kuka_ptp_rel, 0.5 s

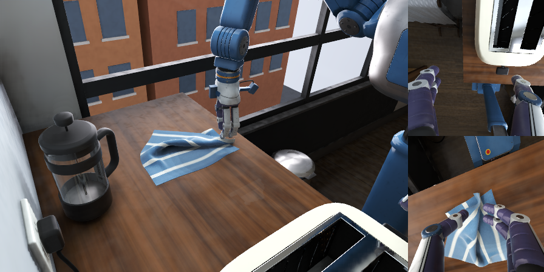R joints 145 26 118 -44 -30 -48, 460 -310 52, 0 0 -100, 30 95 1, 25, tips 0 -22 146, 12 21 146, -12 20 146. L joints 155 0 96 0 -58 90, 546 225 232, 0 0 -100, 0 -100 0, 126, tips 0 75 145, 12 -74 147, -12 -74 147. Torso joints 789. Camera 881 207 476, -47 -68 -56, -83 55 2

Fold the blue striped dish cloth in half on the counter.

R: PTP_REL {A1 -5.03, A2 4.41, A3 -15.78, A4 6.58, A5 -7.51, A6 2.36}
R: GRIP(26.0)
L: PTP_REL {A1 0.23, A2 0.19, A3 0.30, A4 -0.14, A5 0.13, A6 -0.01}
